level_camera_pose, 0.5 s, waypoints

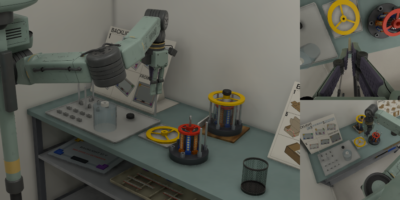R 26 615 1634, 0 100 0, 54 0 -84, 7. Camera 827, 1 37 93, 100 -2 0
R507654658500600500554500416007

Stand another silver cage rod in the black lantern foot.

R530653622501600499558499419000
